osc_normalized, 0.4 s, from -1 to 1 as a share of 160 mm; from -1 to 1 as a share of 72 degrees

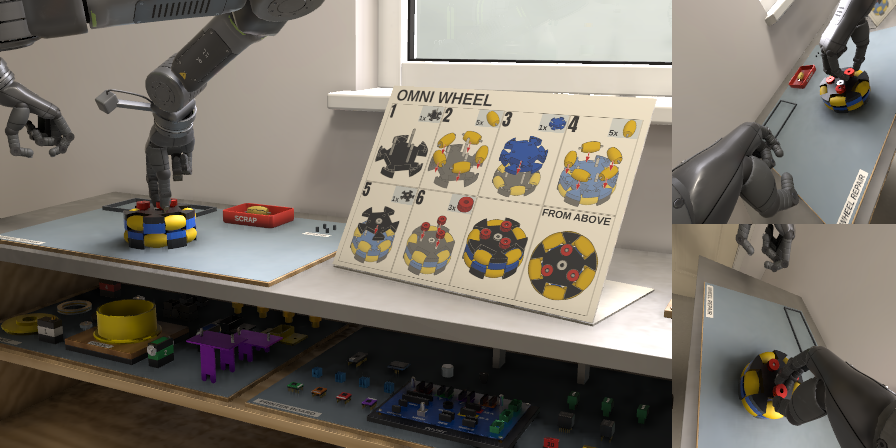R 435 -102 84, 0 0 -100, 66 75 0, 13, tips 14 33 124, 24 61 125, 6 61 125, -10 43 56, -22 42 51. L 423 154 135, -1 0 -100, -87 49 1, 14, tips 17 -27 106, 17 -67 108, 6 -44 74, -10 -40 66, -21 -39 60. Base. Camera -662 -1024 361, 86 47 -22, 48 -88 -1

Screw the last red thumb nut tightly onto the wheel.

[-0.001, 0.002, -0.016, -0.001, 0.001, -0.031, 1.00, 0.005, -0.006, 0.001, 0.000, 0.000, 0.000, 0.000, 0.000, 0.000, 0.000, 0.000, 0.000, 0.000, 0.000, 0.000, 0.000, 0.000, 0.000, 0.000, 0.000, 0.000, 0.72, 0.000, 0.000, 0.000, 0.000, 0.000, 0.000, 0.000, 0.000, 0.000, 0.000, 0.000, 0.000, 0.000, 0.000, 0.000, 0.000, 0.000, 0.000]
